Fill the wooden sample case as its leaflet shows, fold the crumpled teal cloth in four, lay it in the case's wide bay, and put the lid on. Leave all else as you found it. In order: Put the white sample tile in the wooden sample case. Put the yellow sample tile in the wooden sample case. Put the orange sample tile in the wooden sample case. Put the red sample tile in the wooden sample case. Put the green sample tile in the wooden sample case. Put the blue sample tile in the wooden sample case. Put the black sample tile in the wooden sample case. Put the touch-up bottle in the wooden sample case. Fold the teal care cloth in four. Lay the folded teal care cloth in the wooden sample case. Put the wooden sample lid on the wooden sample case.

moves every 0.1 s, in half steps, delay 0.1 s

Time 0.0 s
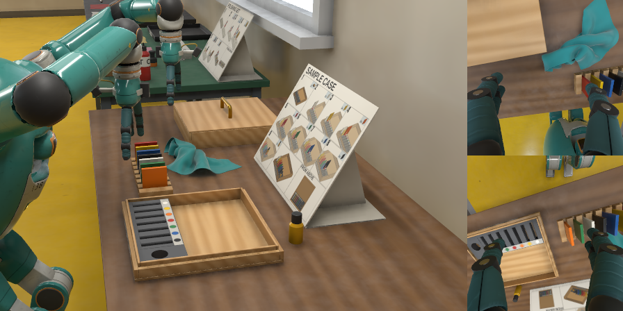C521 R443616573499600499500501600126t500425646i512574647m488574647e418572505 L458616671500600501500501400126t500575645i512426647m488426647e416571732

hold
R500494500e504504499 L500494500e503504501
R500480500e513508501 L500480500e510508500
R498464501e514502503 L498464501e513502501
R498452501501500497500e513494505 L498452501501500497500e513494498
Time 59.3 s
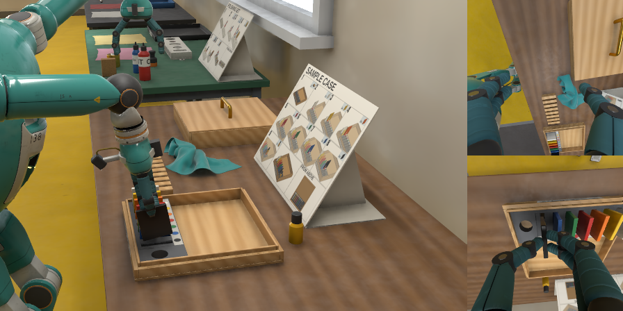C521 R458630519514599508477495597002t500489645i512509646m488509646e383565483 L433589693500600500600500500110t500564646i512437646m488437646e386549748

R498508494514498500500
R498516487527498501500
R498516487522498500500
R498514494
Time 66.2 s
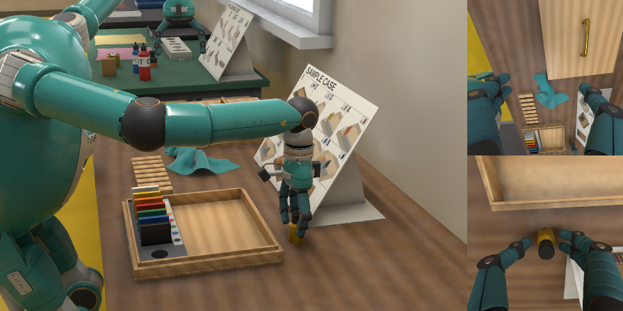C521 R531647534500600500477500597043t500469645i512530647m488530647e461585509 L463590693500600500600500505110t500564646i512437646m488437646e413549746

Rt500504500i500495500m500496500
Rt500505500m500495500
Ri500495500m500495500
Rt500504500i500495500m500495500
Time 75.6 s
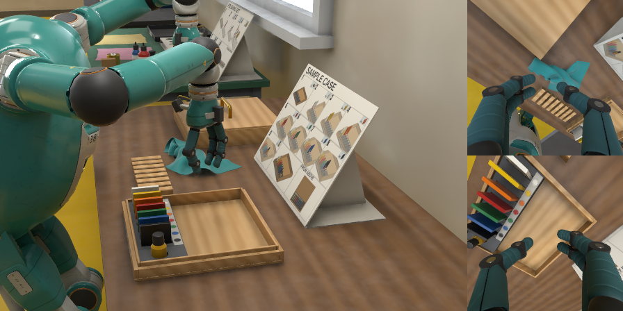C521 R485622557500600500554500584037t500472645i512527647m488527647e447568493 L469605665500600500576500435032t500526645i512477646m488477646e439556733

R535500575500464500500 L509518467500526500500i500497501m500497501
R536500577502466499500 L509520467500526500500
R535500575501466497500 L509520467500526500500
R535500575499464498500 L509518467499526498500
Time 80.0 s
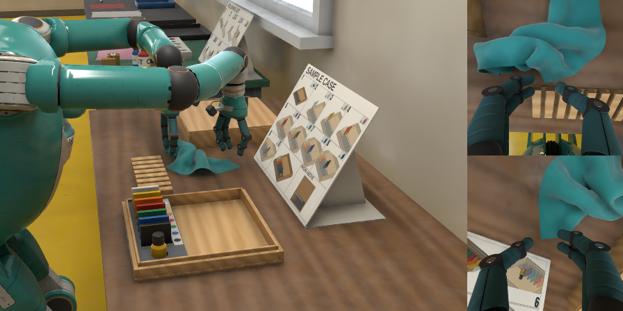C521 R501643634500600500435500576037t500472645i512527647m488527647e470584567 L458643640500600500523500403032t500525645i512476646m488476646e431580709

R501520497500498500500 L499520498
R504540495501494502500 L496540498
R502546496 L497548499
R502536499502498499500 L500538500
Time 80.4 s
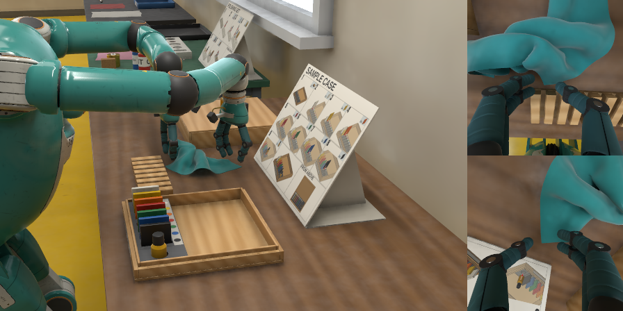C521 R501649634499600500434499575037t500472645i512527647m488527647e470587567 L458649639500600500523500403032t500525645i512476646m488476646e431583709

R500526500 L500526500
R500518500 L500518500
hold
R500502500
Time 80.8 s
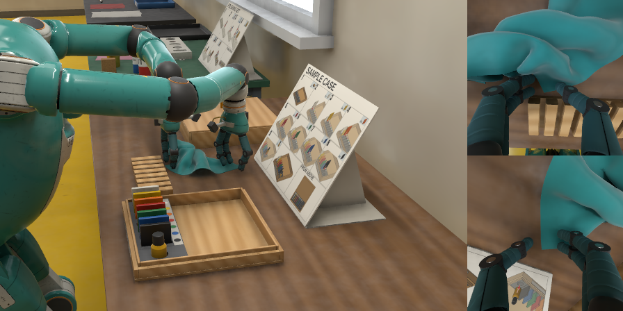C521 R501654634500600501433499574037t500472645i512527647m488527647e469590566 L458654639500600500523500403032t500525645i512476646m488476646e430586708

R500500500
hold
L500500500
R500504500 L500504500
R500506500 L500506500
hold
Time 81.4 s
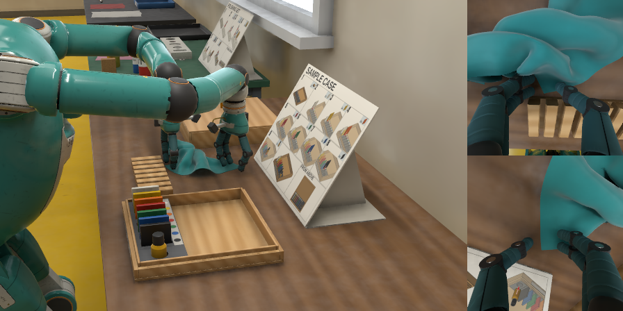C521 R501654634500600501433499574037t500472645i512527646m488527647e469590566 L458654639500600500523500403032t500525645i512476646m488476646e430587708

hold
Rt500505500i500495500m500495500 Lt500496500i500505500m500505500
hold
Rm500495500
Rt500505500i500495500m500495500 Lt500497500i500505500m500505500
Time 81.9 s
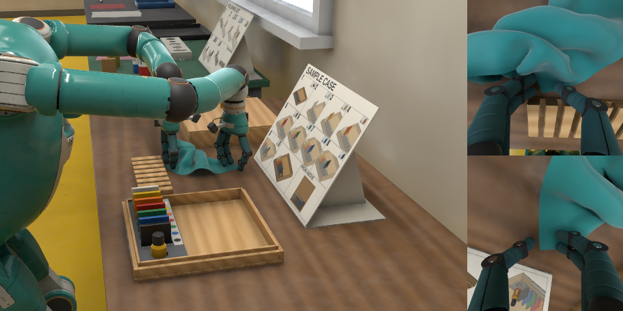C521 R501654634500600501433499574030t500476645i512523646m488523646e469590566 L458654639500600500523500403025t500522645i512480646m488479646e430587708

Rt500505500i500496500m500495500 Lt500497501i500505500m500504500
Rt500505500i500496500m500495500 Lt500497501m500504500
Rt500505500i500496500m500495500 Lt500496500i500505500m500505500
Rt500505500i500496500m500496500 Lt500495500i500505500
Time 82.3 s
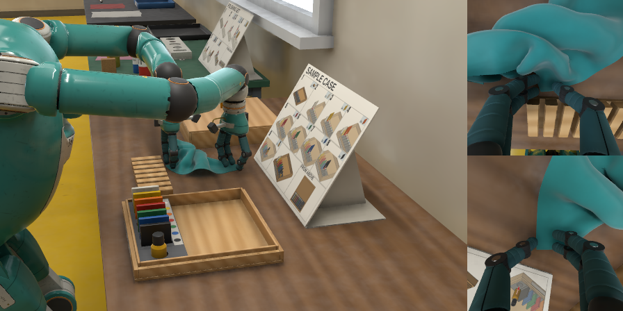C521 R501654634500600501433500574021t500480645i512519646m488518646e469590566 L458654639500600499523499403018t500519645i512484646m488484646e430587708

Rt500505500i500496500m500496500 L499506503t500495500i500505500m500505500
Rt500505500i500496500m500496500 Lt500496500i500505500m500505500
Rt500505500i500496500m500496500 Lt500496500i500505500m500505500
Rt500505500i500496500m500496500 Lt500496500i500505500m500505500
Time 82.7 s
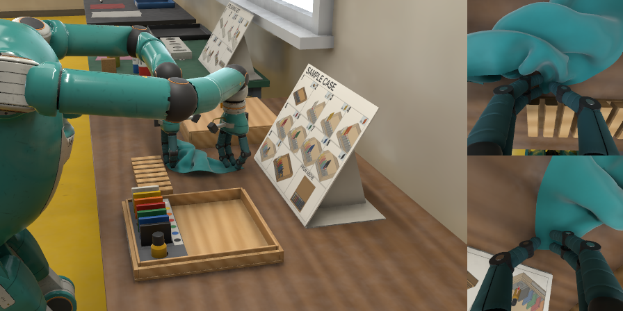C521 R501654634500600501433500574012t500485646i512515646m488513646e469590566 L458654639500600499523499403008t500514645i512490647m488489647e430587708

Rt500505500i500496500m500496500 Li500505500m500505500
Rt500505500i500496500m500496500 Lt500496501i500505500m500505500
Rt500505500i500495500m500496500 Li500505500m500505500
Rt500505500i500495500m500495500 Lt500496501i500506500m500505500
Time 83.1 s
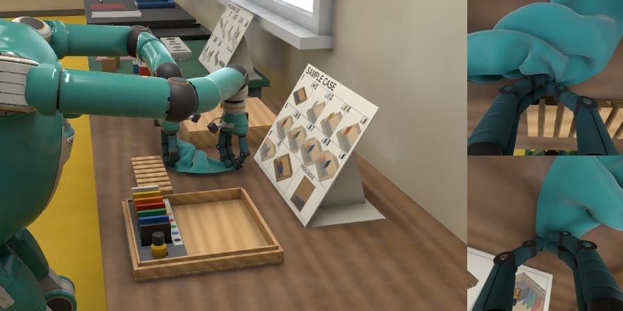C521 R501654634500600501433500574003t500490646i512510646m488509646e469590566 L458654639500600499523499403000t500510645i512495647m488494647e430587709

Rt500505500i500495500m500495500 Lt500499499i500502499m500501499
Rt500506500i500495500m500495500 Lt500492497i500506497m500506497
R500506500t500506500i500495500m500494500 Lt500486494i500511495m500511495
Rt500501499i500494500m500498499 Lt500483492i500513494m500514494
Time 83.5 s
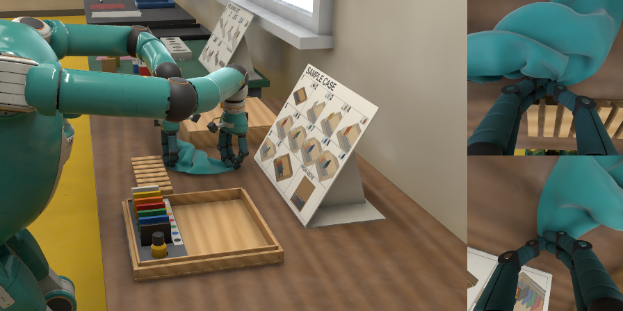C521 R501654634500600501433500574000t500494647i512506647m488507648e469590566 L458654639500600499523499403000t500509645i512497647m488496647e430587709

Rt500506497i500497499m500495498
Rt500513494i500493496m500490495
Rt500518491i500490494m500486494 Lm500513494
Rt500519490i500489494m500485493
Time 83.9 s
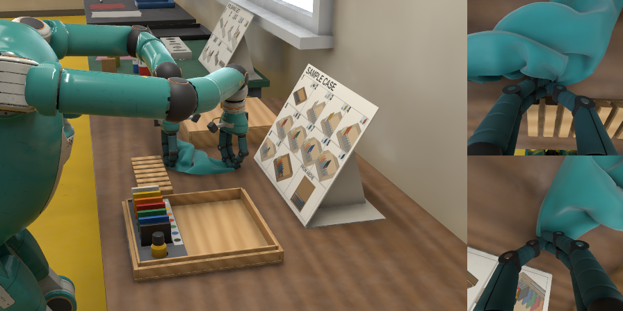C521 R501654634500600501433500574000t500494646i512502646m488507647e469590566 L458654639500600499523499403000t500509646i512499646m488496647e430587708

R500492500t500518491e503488501 L499492503
R500466500i500493497 L499464503
R501446497498502501500 L501444502
R497442492498506501500 L498442501
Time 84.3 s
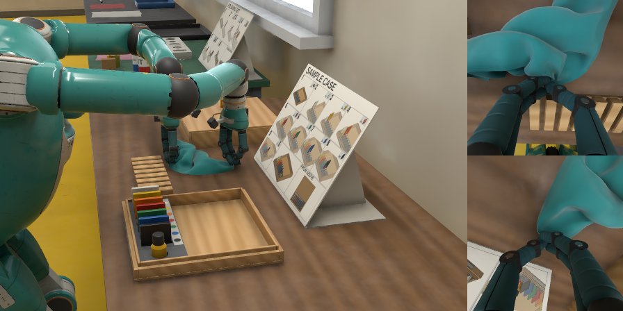C521 R501649634500600501433500575000t500496646i512499645m488507647e470588566 L458649639500600500523500403000t500509646i512499646m488496647e430585709

R494452487500516500500 L499450503
R494458487500528500500 L499456506
R494458485500534500500 L500458507500502500500e496468505
R492454481498536501500 L498454508
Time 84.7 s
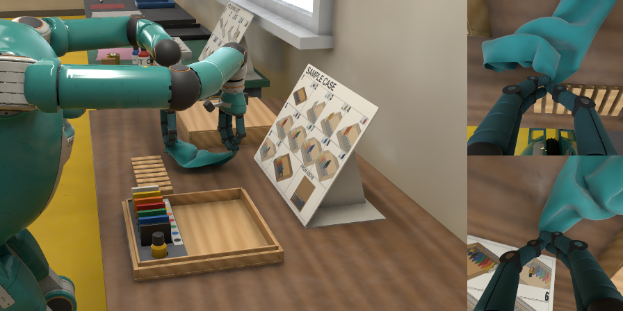C521 R500639631500600500445500584000t500496646i512499645m488507647e471583563 L458638640500600500523500403000t500509646i512499646m488496647e430579710

R492452478498536501500 L498450508500502500500
R491454480501536502500 L498450508499502503500
R492452478501536502500 L500450507499502503500
R492450478498536501500e502470479 L500450507500502500500
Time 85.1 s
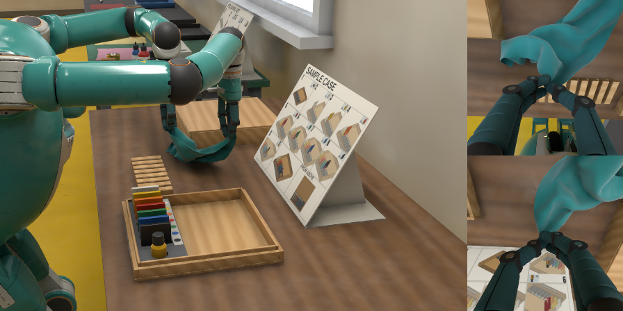C521 R498628627500600501470500595000t500496646i512499645m488507647e472578558 L458628642500600500521500402000t500509645i512499646m488496647e429572711

R491452480498534501500e502468482 L498450508500502500500
R491452480500536500500 L498450508500502500500
R491452480501536502500m500484493 L498450508
R492450478499536503500 L500450507500502500500
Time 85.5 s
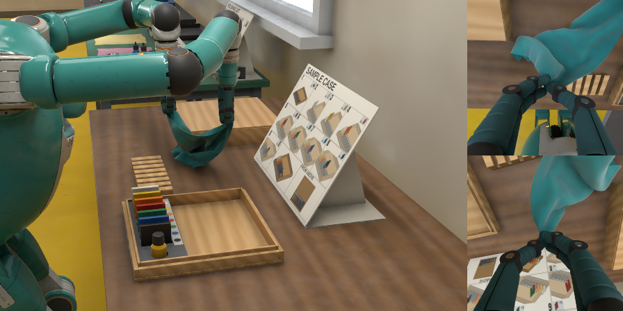C521 R497618622501600500497500600000t500496646i512499645m488508648e473572553 L457617644500600500520500402000t500509645i512499646m488496647e428566712

R488452479498536501500 L500452507
R485454479500536500500e498470480 L497454507501502502500
R482456478500534500500e496460473 L496454505
R479458476500536500500e496458476 L496456505500502500500
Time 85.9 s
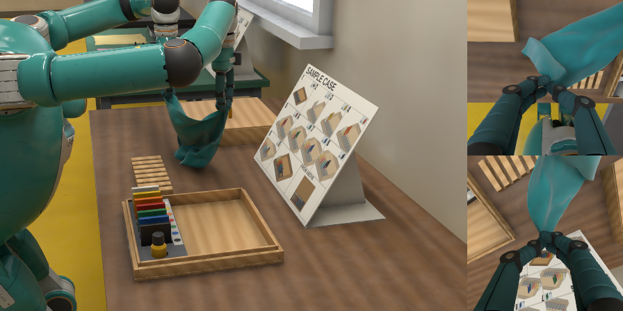C521 R494607618500600500523500597000t500496646i512499645m488508648e472567549 L457606645500600500518500402000t500509645i512499646m488496647e426561712

R476462475498536501500e495470475 L496460505500502500500
R473462475501536502500e493468473 L495460503500502500500
R469464476501536502500e490460468 L494464502500502500500
R466466475498536501500e490460471 L494466502500502500500e492474498
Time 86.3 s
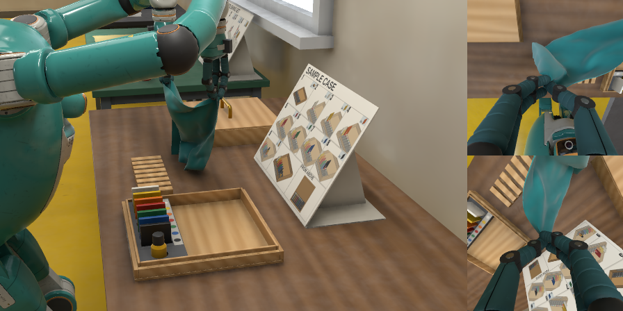C521 R488599613500600500548499587000t500496646i512499645m488508648e471559543 L456597646500600500517500401000t500509645i512499646m488496647e425556712

R466466475498536501500e489468474 L494464502500502500500e487462499
R465468473501536502500 L494466502500502500500e488462496
R465468473501534502500 L494466499500502500500
R463468474498534501500 L493466500
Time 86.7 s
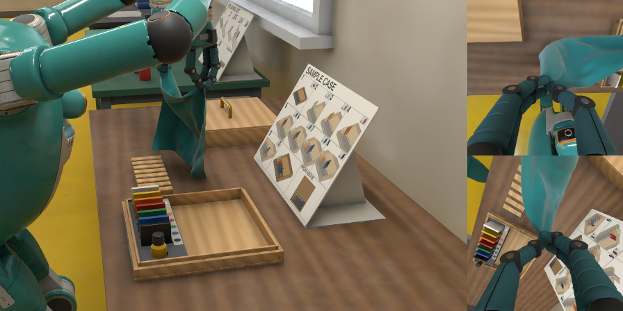C521 R481592607500600500570499571000t500496646i512499645m488508648e469551536 L455590647500600500516500401000t500509645i512499646m488496647e423549712

R464466476498536501500 L493464500500502500500e490478500
R463466474500536500500 L494466502500502500500e486468497
R463466474501536502500 L494466502e485464496
R464470472499536503500 L494468502500502500500
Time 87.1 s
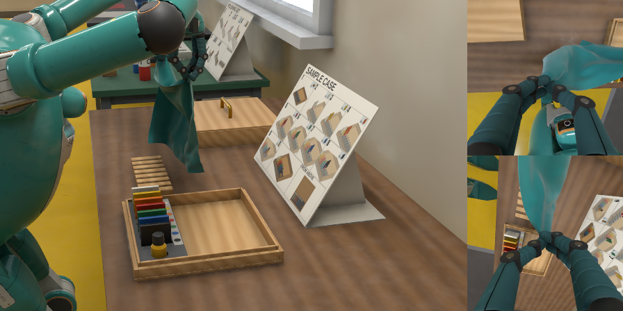C521 R473584601501600500586499551000t500496646i512499645m488508648e466546531 L453582647500600500514500401000t500509645i512499646m488496647e421544711

R465468473498536501500 L494466502
R466468475500536500500 L494466502500502500500
R473474482500526500500 L494474499e488474494
R486486490500514500500 L497486499e486476497
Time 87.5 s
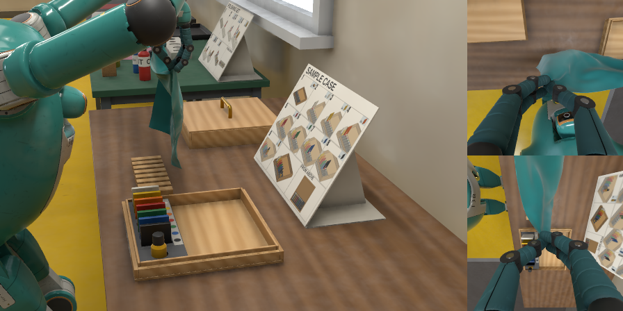C521 R465577596501600500596499526000t500496646i512499645m488508648e463541525 L452575647500600500513500401000t500509645i512499646m488496647e419540711

Le492486498
R500502500499500503500
hold
hold
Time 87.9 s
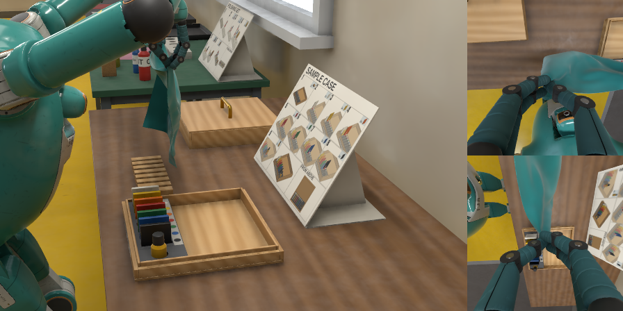C521 R464576595500600500597500523000t500496646i512499645m488508648e462540524 L452574647500600500513500401000t500509645i512499646m488496647e417536710

hold
hold
hold
hold
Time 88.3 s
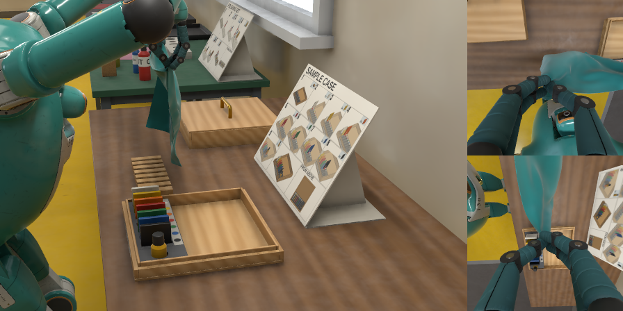C521 R464576595500600500597500523000t500496646i512499645m488508648e462540524 L452574647500600500513500401000t500509645i512499646m488496647e417536710

hold
hold
hold
hold
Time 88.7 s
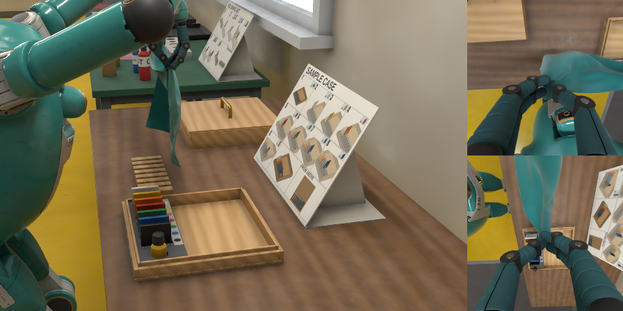C521 R464576595500600500597500523000t500496646i512499645m488508648e462540524 L452574647500600500513500401000t500509645i512499646m488496647e417536710

hold
hold
hold
hold
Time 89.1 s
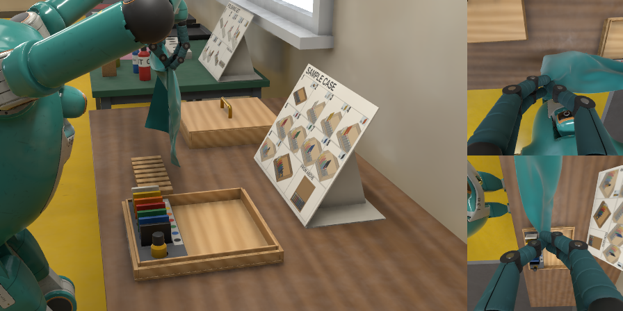C521 R464576595500600500597500523000t500496646i512499645m488508648e462540524 L452574647500600500513500401000t500509645i512499646m488496647e417536710

hold
hold
hold
hold
hold
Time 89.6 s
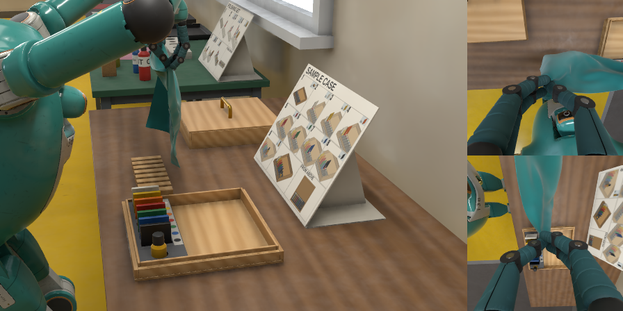C521 R464576595500600500597500523000t500496646i512499645m488508648e462540524 L452574647500600500513500401000t500509645i512499646m488496647e417536710

hold
hold
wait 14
R499540498 L497540499
R501578497 L498578501
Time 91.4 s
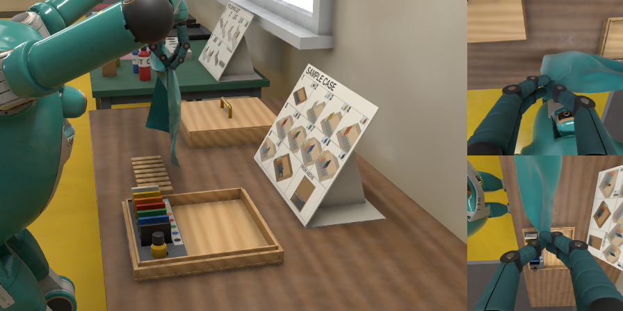C521 R464577595500600500597500523000t500496646i512499645m488508648e462540524 L452575647500600500513500401000t500509645i512499646m488496647e417536710

R509592499 L506594505
R521582502 L520584508
R547562509e512528504 L548562513e514530500
R572542516 L573542518e522524490
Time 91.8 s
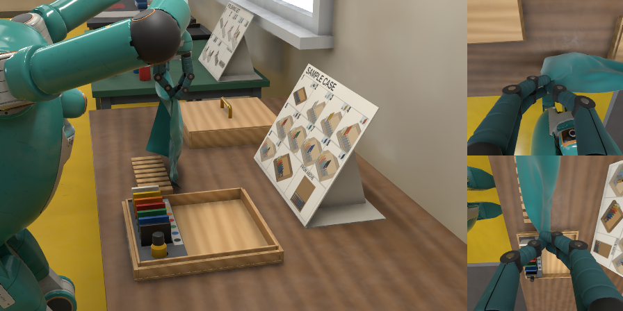C521 R467596595499600500597501523000t500496646i512499645m488508648e465549522 L454594648500600500513500401000t500509645i512499646m488496647e419544714

R584534520 L584534520e527526483
R585540521 L584540520e526524482
R581544519 L580546520e526528482
R577550520 L577550520
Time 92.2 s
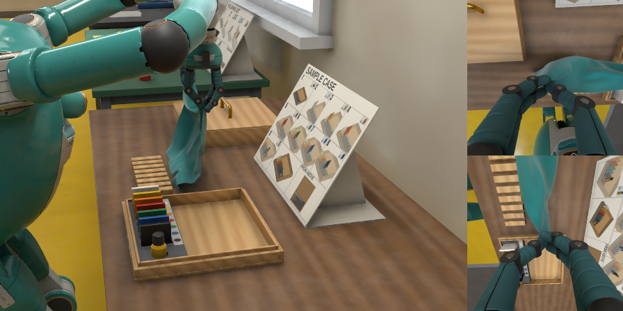C521 R485604600499600500597501523000t500496646i512499645m488508648e468554527 L472602652499600500513500401000t500509645i512499646m488496647e424550710

R576554518 L574554519
R575556517 L574556519
R573556518 L575556517
R573558518 L573556518
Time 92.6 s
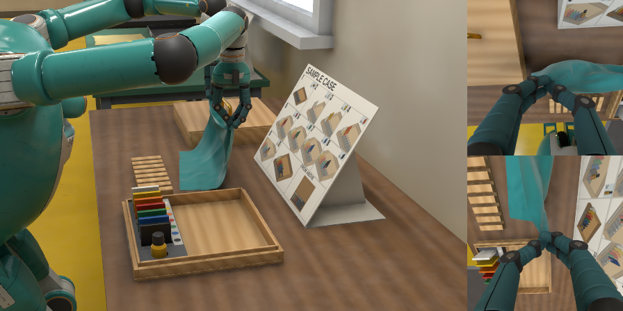C521 R501616603499600500597501523000t500496646i512499645m488508648e471561535 L489614656499600500513500401000t500509645i512499646m488496647e431557706

R573556518 L573556518
R573556518 L573556518
R573556518 L572556516
R567552517 L566552515
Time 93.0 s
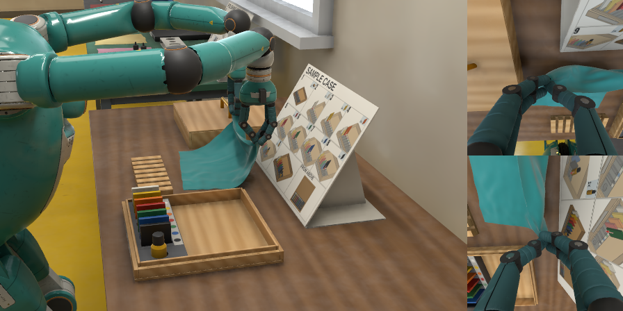C521 R517628607499600500597501523000t500496646i512499645m488508648e473569546 L504626660499600500513500401000t500509645i512499646m488496647e438565697

R541532510 L543532509
R515512504 L515512504
hold
R499500503501500497500
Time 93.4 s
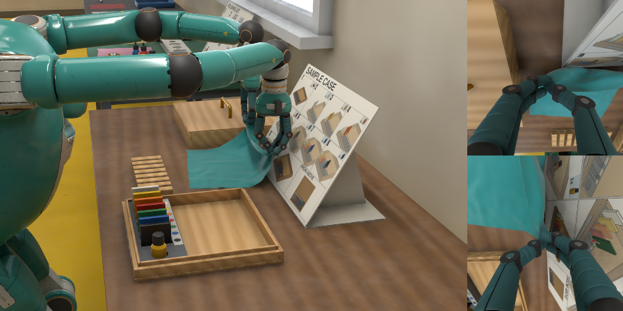C521 R524634609499600500597501523000t500496646i512499645m488508648e473574555 L512632662500600500512500401000t500509645i512499646m488496647e442571688

L502500499
hold
hold
hold
hold
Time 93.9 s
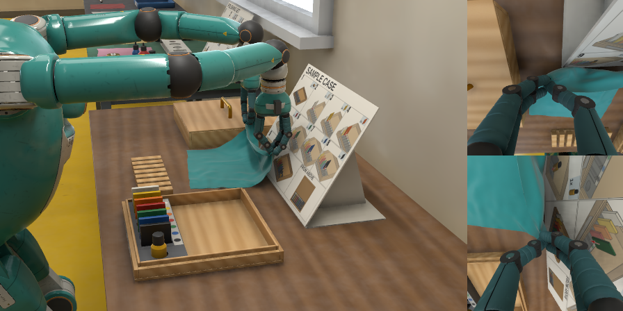C521 R524634609500600500597500523000t500496646i512499645m488508648e473574555 L512632662500600500513500401000t500509645i512499646m488496647e442571688

hold
hold
hold
hold
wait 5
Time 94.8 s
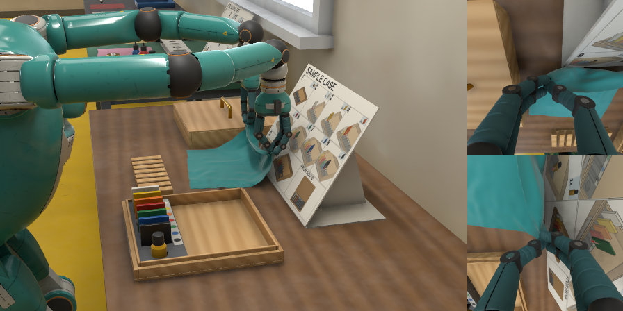C521 R524634609500600500597500523000t500496646i512499645m488508648e473574555 L512632662500600500513500401000t500509645i512499646m488496647e442571688

hold
hold
hold
hold
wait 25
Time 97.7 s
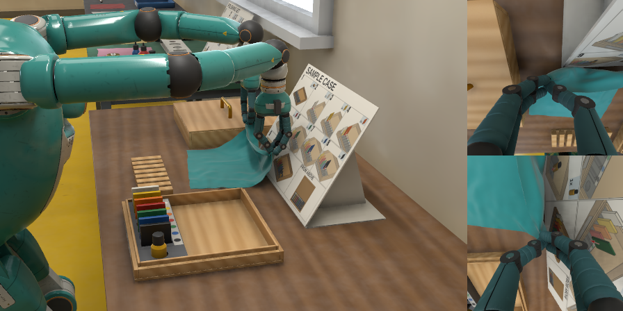C521 R524634609500600500597500523000t500496646i512499645m488508648e473574555 L512632662500600500513500401000t500509645i512499646m488496647e442571688

hold
hold
hold
hold
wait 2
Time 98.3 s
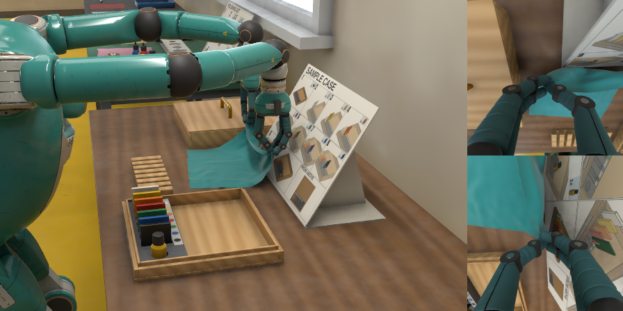C521 R524634609500600500597500523000t500496646i512499645m488508648e473574555 L512632662500600500513500401000t500509645i512499646m488496647e442571688

hold
hold
hold
hold
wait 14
